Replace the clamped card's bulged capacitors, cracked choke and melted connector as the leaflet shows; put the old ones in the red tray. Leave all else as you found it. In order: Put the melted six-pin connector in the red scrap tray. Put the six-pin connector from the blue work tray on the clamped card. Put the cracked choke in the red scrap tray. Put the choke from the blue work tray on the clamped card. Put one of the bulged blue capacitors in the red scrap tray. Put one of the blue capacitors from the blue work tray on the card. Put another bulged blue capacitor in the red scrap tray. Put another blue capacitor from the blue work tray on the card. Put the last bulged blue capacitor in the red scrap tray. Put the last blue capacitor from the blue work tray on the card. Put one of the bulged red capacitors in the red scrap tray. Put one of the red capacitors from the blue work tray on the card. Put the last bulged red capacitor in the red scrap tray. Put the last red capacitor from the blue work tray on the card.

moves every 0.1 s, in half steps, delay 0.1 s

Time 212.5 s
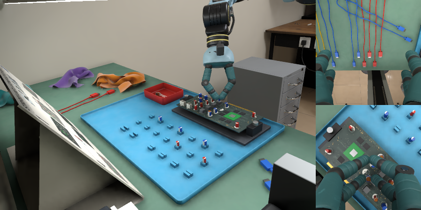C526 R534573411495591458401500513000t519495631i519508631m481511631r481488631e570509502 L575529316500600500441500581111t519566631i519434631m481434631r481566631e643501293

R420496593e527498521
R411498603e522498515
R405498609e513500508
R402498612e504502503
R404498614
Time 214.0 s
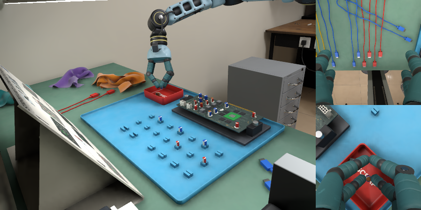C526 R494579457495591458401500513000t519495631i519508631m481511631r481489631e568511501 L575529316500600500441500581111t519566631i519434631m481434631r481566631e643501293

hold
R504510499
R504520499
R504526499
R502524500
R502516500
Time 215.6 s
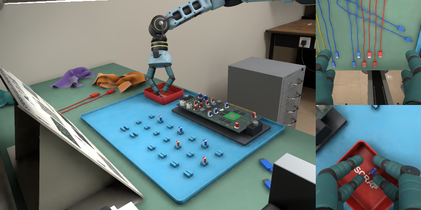C526 R494584457495591458401500513014t519485631i519515631m481515631r481485631e567511500 L575529316500600500441500581111t519566631i519434631m481434631r481566631e643501293

R504474497
R506458487
R512448470
R520444441
R529448411
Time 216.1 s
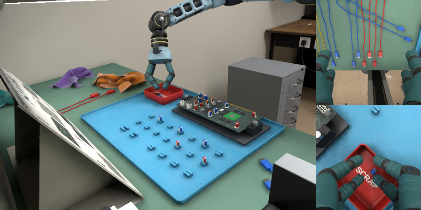C526 R494579456495591458401500513014t519485631i519515631m481515631r481485631e568511501 L575529316500600500441500581111t519566631i519434631m481434631r481566631e643501293

R537464384
R543478365
R548490357
R549494352
R551496350
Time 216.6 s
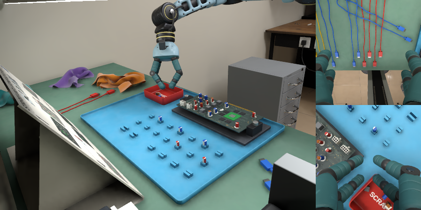C526 R500573435495591459401500513014t519485631i519515631m481515631r481485631e566510500 L575529316500600500441500581111t519566631i519434631m481434631r481566631e643501293

R551496350
R551498350e444506443
R551498350e441506433
R549498350e439502423
R549500350
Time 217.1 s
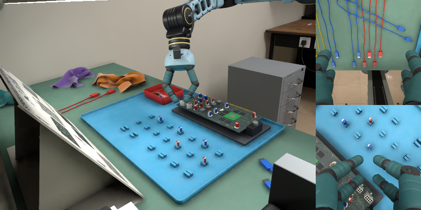C526 R509573407495591459401500513014t519485631i519515631m481515631r481485631e557512491 L575529316500600500441500581111t519566631i519434631m481434631r481566631e643500293

R546510359
R544526371
R537542398
R529550426
R519542457
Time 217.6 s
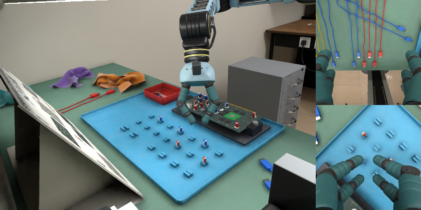C526 R517575383495591459401500513014t519485631i519515631m481515631r481485631e547514474 L575529316500600500441500581111t519566631i519434631m481434631r481566631e643501293

R509528479
R505516493
hold
hold
hold
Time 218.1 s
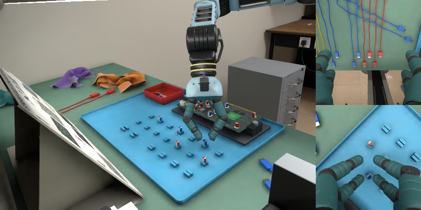C526 R519582375495591458401500513014t519485631i519515631m481515631r481485631e546516470 L575529316500600500441500581111t519566631i519434631m481434631r481566631e643501293

hold
R500508502
R500516502
R500520502
R502520500
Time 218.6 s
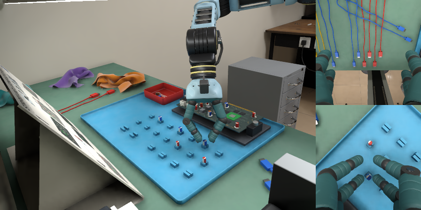C526 R519584375495591458401500513014t519485631i519515631m481515631r481485631e546516470 L575529316500600500441500581111t519566631i519434631m481434631r481566631e643501293

R502516500
R502512500
hold
hold
hold
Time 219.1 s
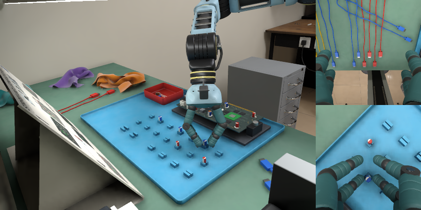C526 R519586375495591458401500513014t519485631i519515631m481515631r481485631e546518469 L575529316500600500441500581111t519566631i519434631m481434631r481566631e643501293

Rt500504500i500495500m500495500r500505500
hold
Rt500505500m500495500r500505500
Rt500505500i500495500m500499500r500501500
Rt500505500i500495500
R502500500t500505500i500495500
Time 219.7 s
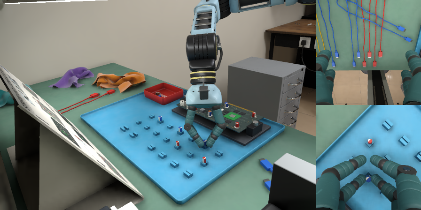C526 R519586375495591458401500513005t519489631i519511631m481512632r481488632e546518469 L575529316500600500441500581111t519566631i519434631m481434631r481566631e643501293

Rt500501500i500499500m500497499r500503499
R502498500i500499499m500495499r500504499
R502494500
R502488502t500500499
R502484502m500496498
R504476499
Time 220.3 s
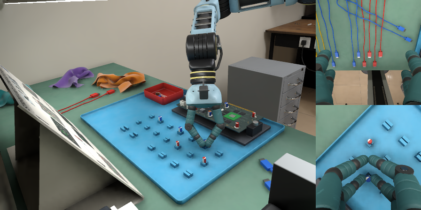C526 R519586375495591458401500513000t519493631i519507631m481511632r481488632e546518469 L575529316500600500441500581111t519566631i519434631m481434631r481566631e643501293

R504472499
R502470500
R502474500m500497499
R502482500
hold
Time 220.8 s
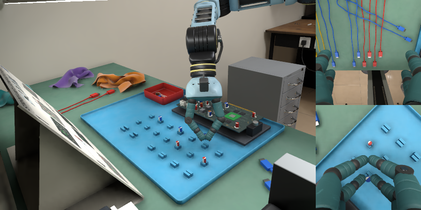C526 R519582376495591458401500513000t519492630i519507631m481511631r481488632e546516470 L575529316500600500441500581111t519566631i519434631m481434631r481566631e643501293

R502494500
hold
hold
hold
R508482511
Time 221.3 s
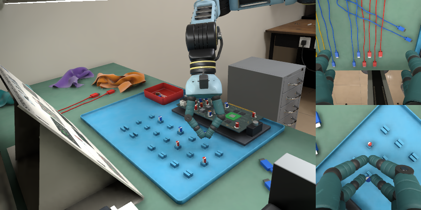C526 R519580375495591458401500513000t519492630i519507631m481511631r481488632e546516470 L575529316500600500441500581111t519566631i519434631m481434631r481566631e643501293

R515466524
R529456549
R542454573500498500500
R553466598
R562480615
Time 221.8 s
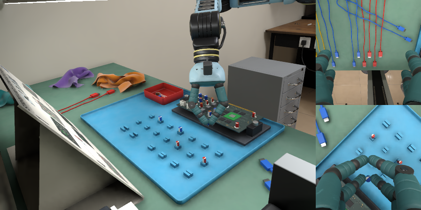C526 R523574383494591458401500513000t519492630i519507631m481511631r481488632e548514477 L575529316500600500441500581111t519566631i519434631m481434631r481566631e643501293

R566492620
R566500618
R558506601
R545510581502498498500
R531512550
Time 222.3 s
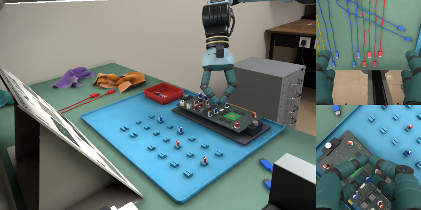C526 R534573404494590458401500512000t519492630i519507631m481511631r481488632e563511497 L575529317500600500441500581111t519566631i519434631m481434631r481566631e643501293

R518512528
R509510511500498500500
hold
R502502502
hold
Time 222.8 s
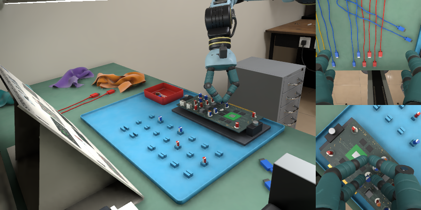C526 R537575409495591458401500511000t519492630i519507631m481511631r481488632e569510501 L575529316500600500441500581111t519566631i519434631m481434631r481566631e643501293

hold
R502504500500500498500
R502510500
R502514500
R502516500
R502514500
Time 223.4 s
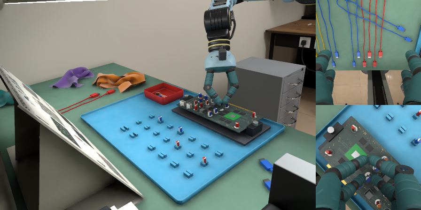C526 R536577409496590458401501511000t519492630i519507631m481511631r481488632e568510501 L575529316500600500441500581111t519566631i519434631m481434631r481566631e643501293

R504510499
R504508499
R504506499
hold
R502504500
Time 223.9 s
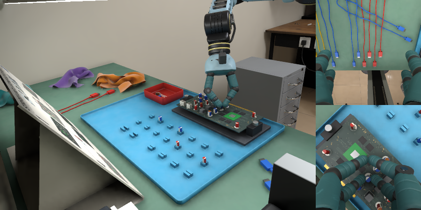C526 R537579409496590458401501511000t519492630i519507631m481511631r481488632e568511501 L575529316500600500441500581111t519566631i519434631m481434631r481566631e643501293

hold
R502502500
hold
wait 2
R502502500
hold
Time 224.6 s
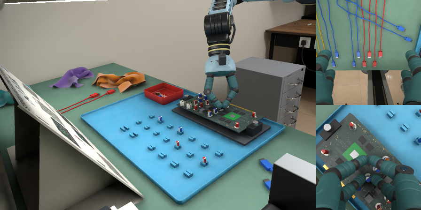C526 R536580409496590458401501511000t519492630i519507631m481511631r481488632e568511501 L575529316500600500441500581111t519566631i519434631m481434631r481566631e643501293

R502504500
hold
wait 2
Rt500499500i500501500m500498499r500502499
R502500500t500495500i500505500m500502499r500499499
Rt500493501i500508501m500504500r500497500
